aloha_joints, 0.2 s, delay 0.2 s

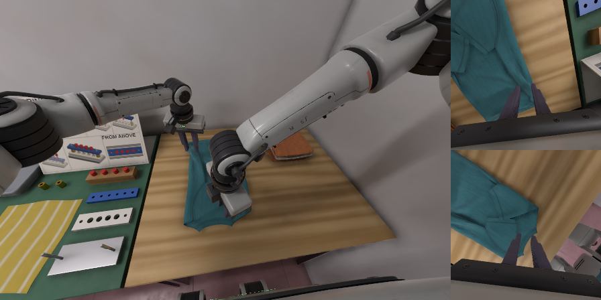R joints 117 12 -122 120 -82 55 168, 338 -32 839, 7 2 -100, -93 -36 -7, 27. L joints 92 11 -103 60 92 -76 37, 606 76 838, 14 1 -99, 20 98 3, 30. Torso joints 312. Base. Head -7 46. Camera 150 -10 1282, 69 -8 -72, -12 -99 0
[1.602, 0.191, -1.789, 1.041, 1.597, -1.319, 0.651, 0.23, 2.035, 0.204, -2.138, 2.089, -1.432, 0.955, 2.928, 0.21, 0.312, 0.000, 0.000, 0.000, -0.121, 0.800]

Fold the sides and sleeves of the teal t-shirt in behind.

[1.579, 0.163, -1.786, 0.990, 1.598, -1.311, 0.835, 0.23, 2.198, -0.005, -2.262, 2.152, -1.332, 0.702, 3.010, 0.21, 0.312, 0.000, 0.000, 0.000, -0.120, 0.800]
